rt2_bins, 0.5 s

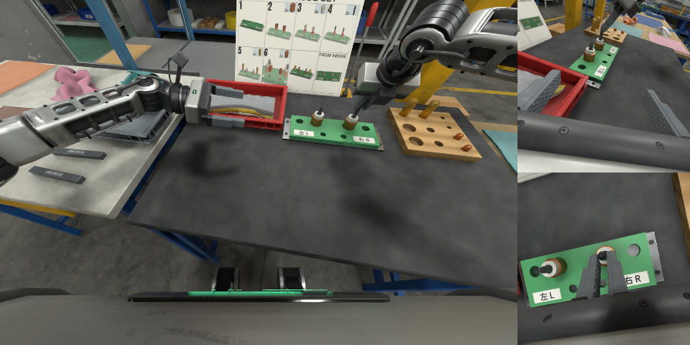R 535 -282 926, 46 -8 -88, -18 -98 0, 11. L 504 51 938, 7 -98 -21, -100 -7 0, 110. Base. Head 0 55. Camera 112 0 1204, 57 0 -82, 0 -100 0

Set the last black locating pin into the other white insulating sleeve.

0 128 128 114 128 128 128 240 128 128 128 128 128 128 0 128 128 128 128 128
